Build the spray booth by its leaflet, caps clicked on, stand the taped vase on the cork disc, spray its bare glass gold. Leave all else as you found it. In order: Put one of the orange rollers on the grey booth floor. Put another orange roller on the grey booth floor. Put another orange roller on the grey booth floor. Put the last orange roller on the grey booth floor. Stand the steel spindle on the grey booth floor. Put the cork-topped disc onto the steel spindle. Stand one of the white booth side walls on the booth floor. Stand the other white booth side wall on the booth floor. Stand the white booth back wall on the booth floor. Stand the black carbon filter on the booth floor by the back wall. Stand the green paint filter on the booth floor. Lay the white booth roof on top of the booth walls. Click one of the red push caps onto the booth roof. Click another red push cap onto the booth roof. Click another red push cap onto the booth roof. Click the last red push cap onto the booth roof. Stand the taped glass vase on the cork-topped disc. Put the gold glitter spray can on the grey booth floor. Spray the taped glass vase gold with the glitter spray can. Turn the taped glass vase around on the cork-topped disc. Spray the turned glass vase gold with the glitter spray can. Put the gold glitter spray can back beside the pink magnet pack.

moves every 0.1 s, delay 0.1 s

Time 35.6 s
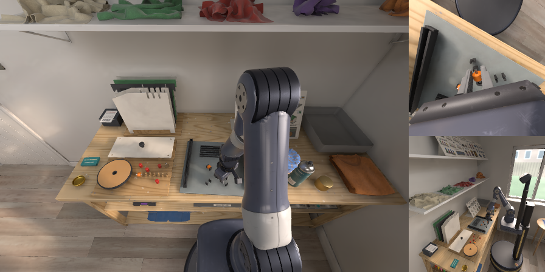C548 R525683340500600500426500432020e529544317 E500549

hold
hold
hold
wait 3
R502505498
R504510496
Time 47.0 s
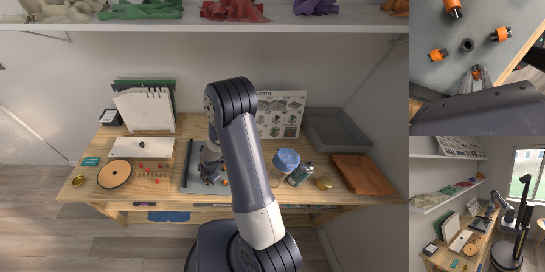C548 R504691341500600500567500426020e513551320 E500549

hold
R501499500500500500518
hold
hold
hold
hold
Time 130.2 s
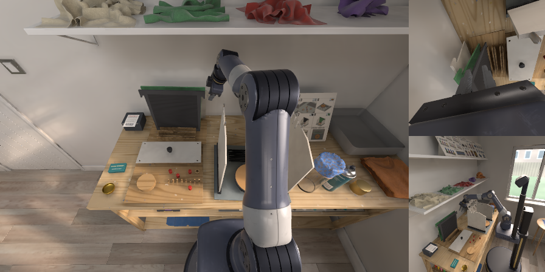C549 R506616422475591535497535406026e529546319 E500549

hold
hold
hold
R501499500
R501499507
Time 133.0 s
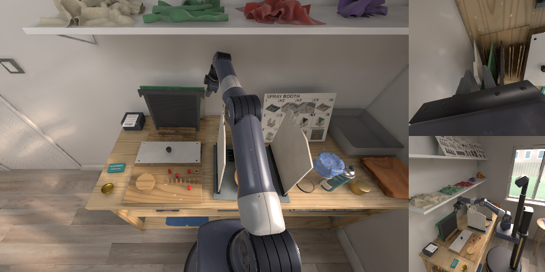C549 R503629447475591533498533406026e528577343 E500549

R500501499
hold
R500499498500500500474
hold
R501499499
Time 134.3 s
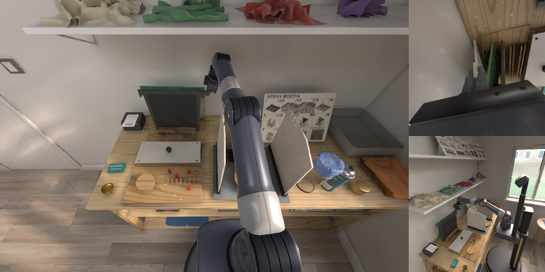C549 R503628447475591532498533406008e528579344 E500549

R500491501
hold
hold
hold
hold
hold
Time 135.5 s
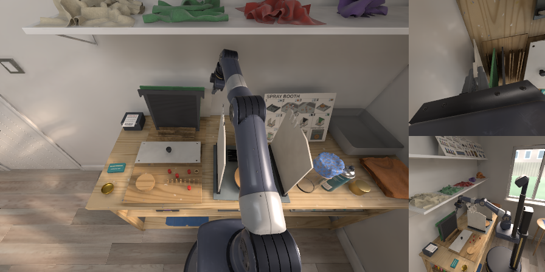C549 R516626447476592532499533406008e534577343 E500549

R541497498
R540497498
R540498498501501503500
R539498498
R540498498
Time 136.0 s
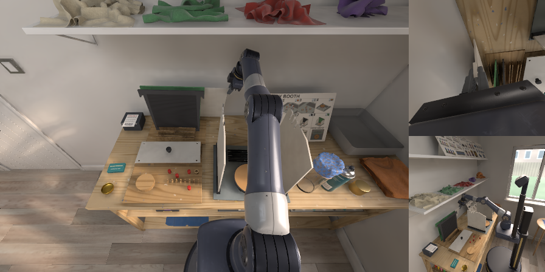C549 R538626446475591532498533406008e545576343 E500549

R539498498
R540498498
R537498498
R531498498
R522501498
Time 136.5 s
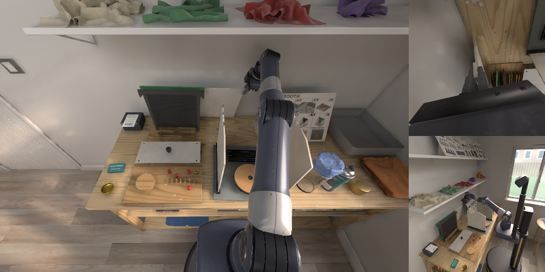C549 R558626445475591532498533406008e555582344 E500549

R512503498
R505506498
R501507497
hold
hold
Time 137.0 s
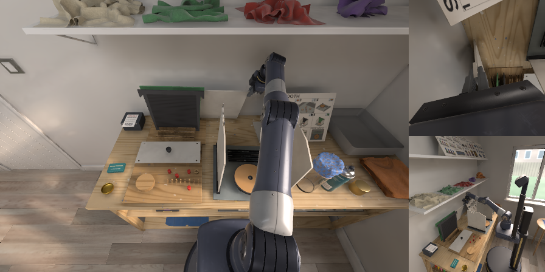C549 R562629445475591533497534406008e557582343 E500549

hold
R500499499
hold
hold
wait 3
R500500499500500500520
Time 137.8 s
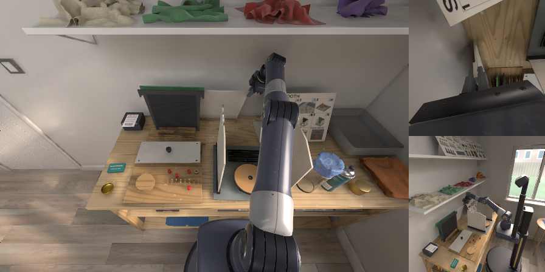C549 R562629445475591533498533406008e557581343 E500549

hold
hold
hold
hold
hold
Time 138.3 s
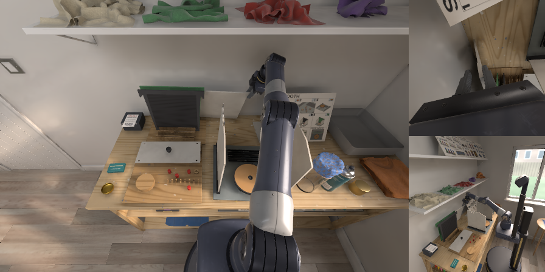C549 R562629445475591533498533406028e557582344 E500549

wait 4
R499499498
hold
R499499499
hold
hold
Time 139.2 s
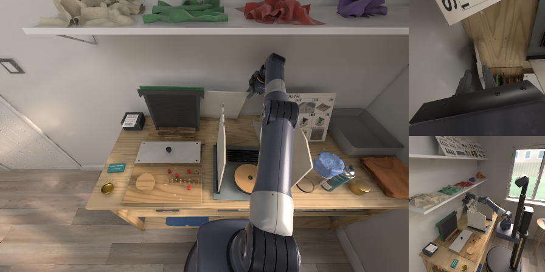C549 R561629445475591533498533406028e557581343 E500549

R491501498500501497500
R483502498500502495500
R476502499501502493500
R474504500501503492500
R472504501500503491500
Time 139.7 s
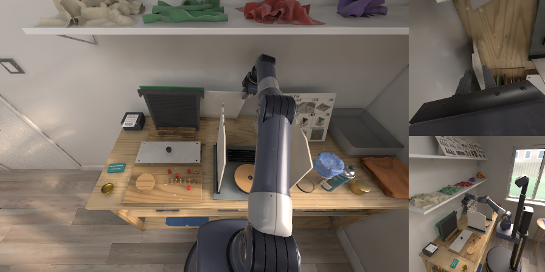C549 R552631445485593534497534406028e549574341 E500549

R472504501500504491500
R471503501500504491500
R471503501501503491500
R471504502501503491500
R472504501500504491500
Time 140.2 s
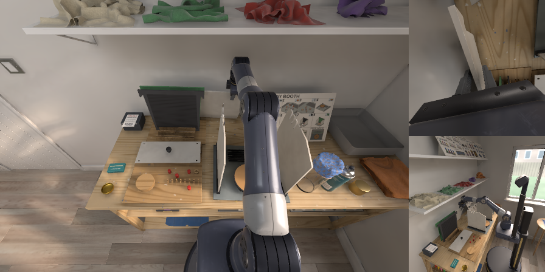C549 R537633446502594535497535406028e538572341 E500549

R473504501500504492500
R474503502501503492500
R480503500500502493500
R486501500500502496500
R493500500500501498500
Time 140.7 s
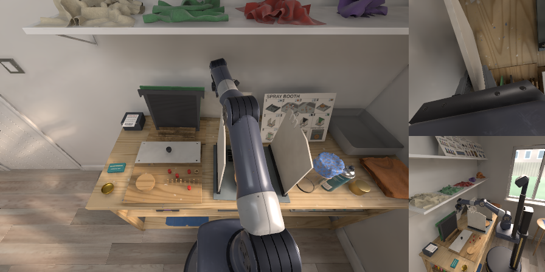C549 R524636447517592535497536407028e527577343 E500549

hold
hold
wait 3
R502499499
hold
hold
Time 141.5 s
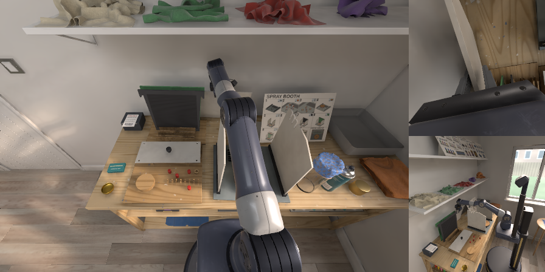C549 R523636448518592534496536407028e525579344 E500549

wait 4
R501499498500500500472
hold
R500499499
hold
hold
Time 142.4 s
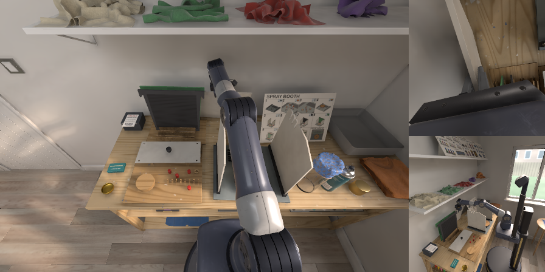C549 R523636448519592534496536407008e525579344 E500549

hold
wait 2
R508490500501499500500
R516480502503499500500
R523465499505499500500
R526454491507499500500
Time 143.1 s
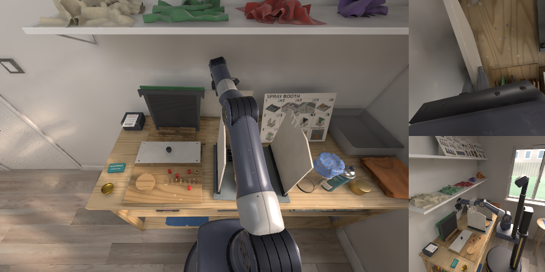C549 R526633448518592536497537407008e527577343 E500549

R527451484509499500500
R528454478511500500500
R528460475513501500500
R527464472515500500500
R525468466515500499500
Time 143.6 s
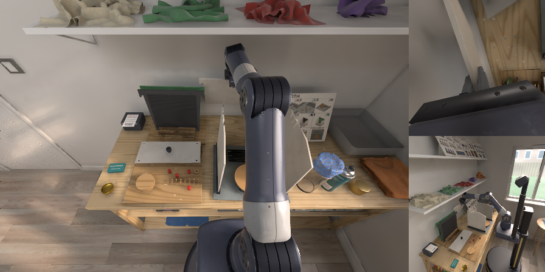C549 R540610440518583552497553415008e534551325 E500549

R522471460513500499500
R516478458509500500500
R511483461
R512479476503501500500
R516471489
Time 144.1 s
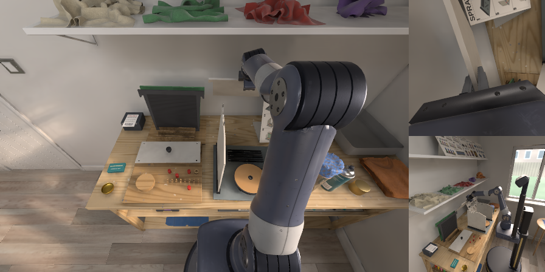C548 R551596419518571568498569428008e539532296 E500549

R520464487
R520459477502500500500
R517456468
R512459464501500500500
R506459464499500500500
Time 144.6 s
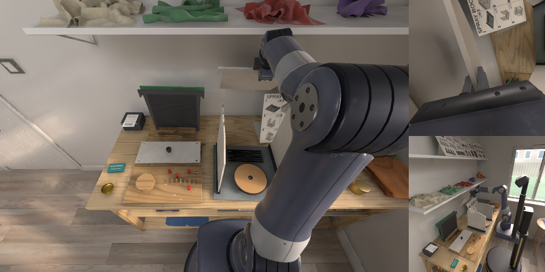C548 R560576407518571568498570428008e540527281 E500549

R502459465497501500500
R499462461496501500500
R499468456495500500500
R499473451493500500500
R499478449492501500500
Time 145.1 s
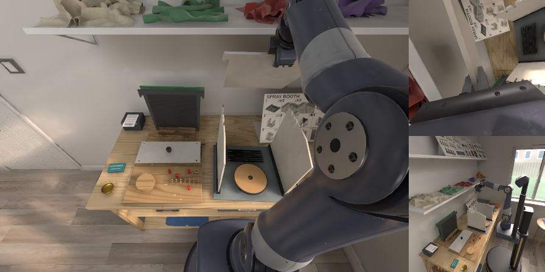C548 R561558387518576562498563423008e539525268 E500549

R498482452491501500500
R499486459491500500500
R500490471493500500500
R500493480496500500500
R500496490
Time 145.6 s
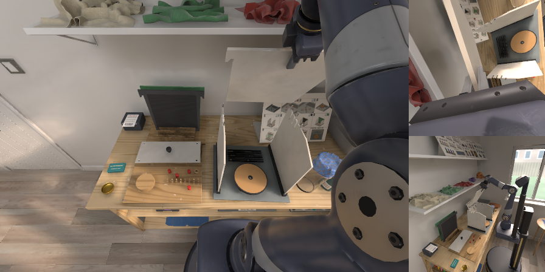C548 R560549363518587547498548412008e537525256 E500549

hold
R500500500
hold
hold
hold
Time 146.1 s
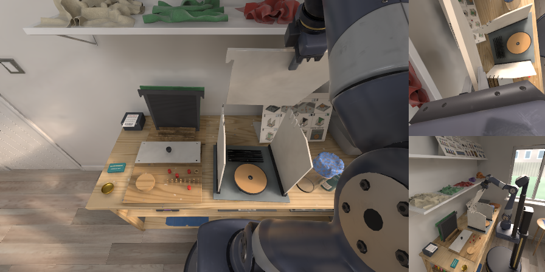C548 R560549361518587546497547412008e537525256 E500549

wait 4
R500498501
hold
R500499500
hold
hold
R500509502498501501500
R499521506496501501500
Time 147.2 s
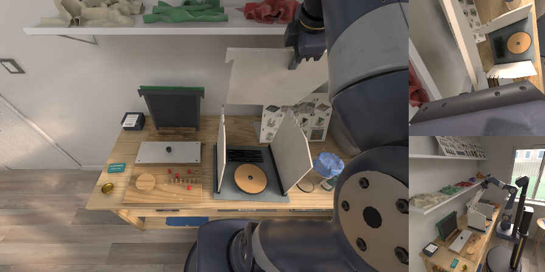C548 R560549362518587546497547412008e537525257 E500549

R499533514494500500500
R500539519493500500500
R501543524493500501500
R501544526493500501500
R501543526493500500500
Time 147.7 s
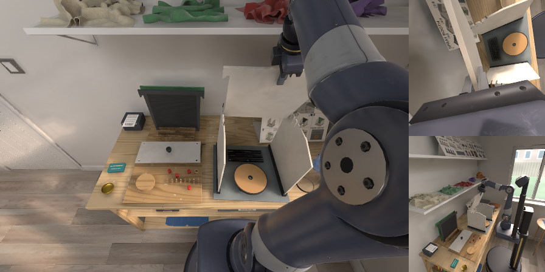C548 R560568370518592535496536407008e538525267 E500549

R501543525493500500500
R502544523492500501500
R502545521491500501500
R501546517490500501500
R501547513490500501500
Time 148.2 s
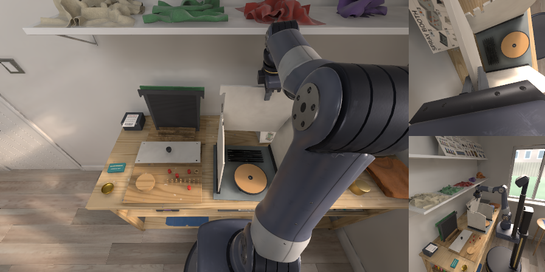C548 R561593384517597519496520402008e541530289 E500549

R501542509491499500500
R501535505492499500500
R500525502494500501500
R500516500495501501500
R500507498
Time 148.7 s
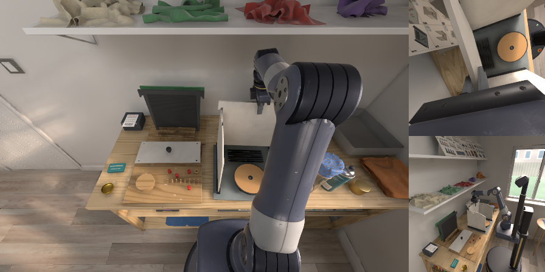C549 R561616389516599502496502400008e543538308 E500549

hold
hold
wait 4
R500498498
hold
hold
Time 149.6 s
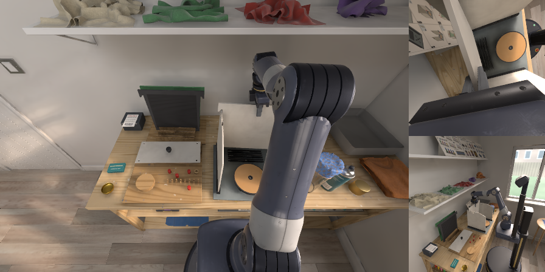C549 R561618389516599500496501400008e543538308 E500549

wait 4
R500502500499499500500
R501506501
R501508501
R500509499
R500510498
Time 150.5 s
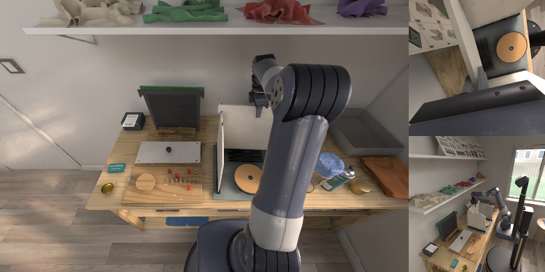C549 R561621390516599499496500400008e543539309 E500549

R500509499500499500500
R501504499
hold
hold
R500498499
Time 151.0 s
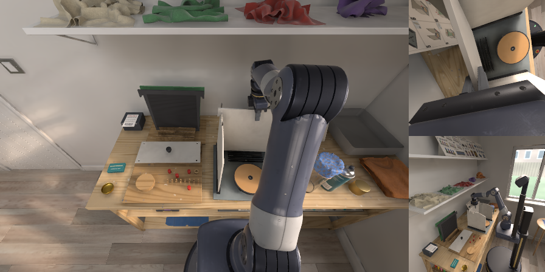C549 R561625390516599499497500400008e543540311 E500549

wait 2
R500500500
R499503500
R499506500
R500507500
R500507500
R500505499
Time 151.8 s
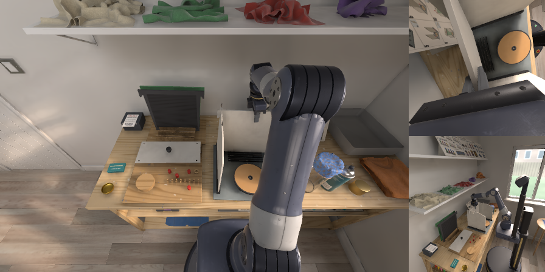C548 R561628390516599499497500400008e543540312 E500549

R500502499
hold
hold
hold
R501501498500500500510
R501500498500500500509
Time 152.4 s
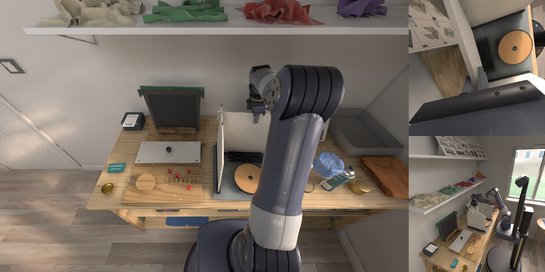C548 R561629390517599500497500400008e543541312 E500549

R500500499
hold
hold
hold
R497491499499500499500
R493482499499500497509
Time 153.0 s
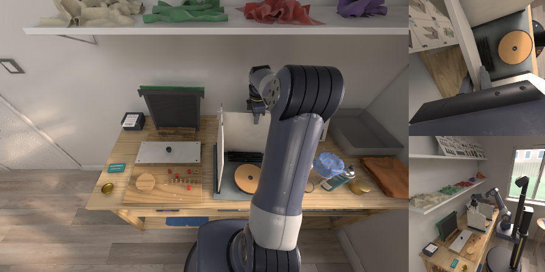C549 R560629390517599499497500400017e542540312 E500549

R491478499501500495500
R492477500502500495500
R492476501503500496500
R493475502505501496500
R491470503508501495500
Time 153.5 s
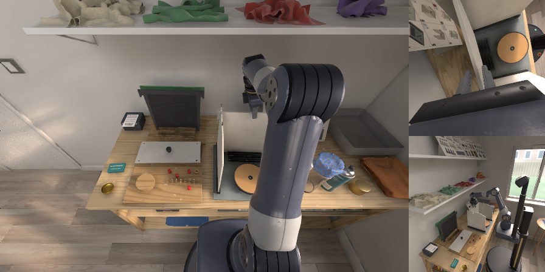C549 R556618390524597501497502400026e539538308 E500549

R491468503510500495500
R492473502509500497500
R495480501507500498500
R498489500
R500497499
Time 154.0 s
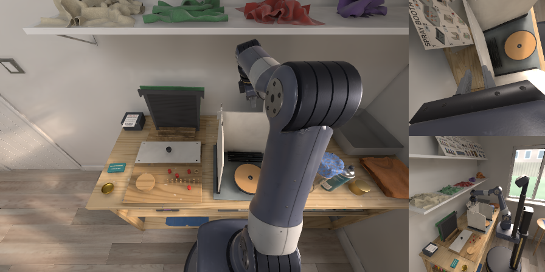C548 R552604392531594516497518402026e536533300 E500549

hold
hold
hold
B500506500
B500515500
B500526500
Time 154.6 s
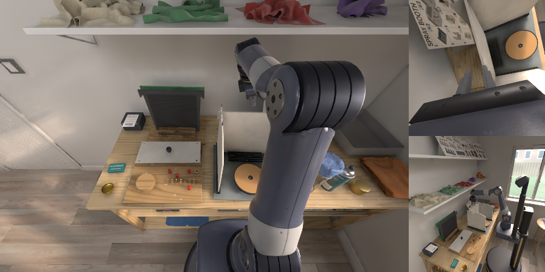C548 R551603392531594517497518402026e536533299 E500549

B500536500
B499545500
B499553500
B500559500
B500563500
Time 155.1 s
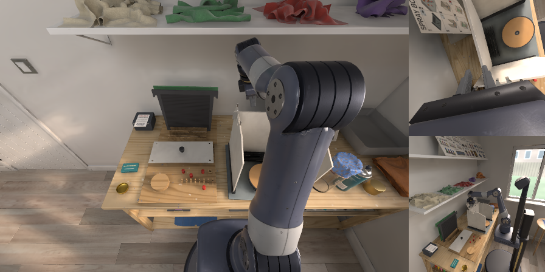C548 R551603392531594517497518402026e533533299 E500549

B499565501
B499565501
B500565500
B500560500
B499556500
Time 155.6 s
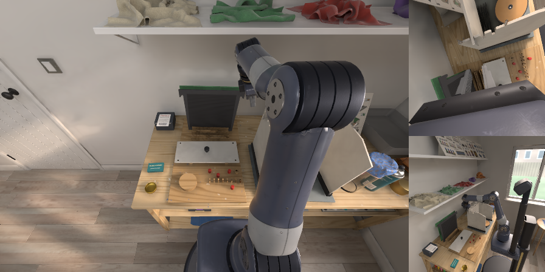C548 R552603392531594517497518402026e537533299 E500549

B499548500
B500541500
B500531500
B500521500
B500510500
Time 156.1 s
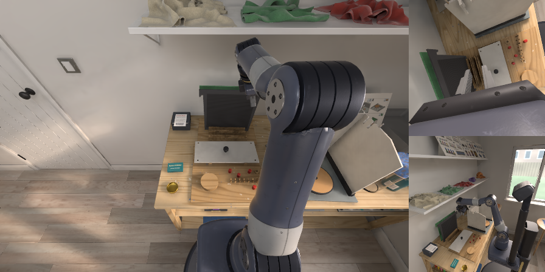C549 R552603392531594517497518402026e537533299 E500549

hold
hold
R494503500
R486508501
R482511502
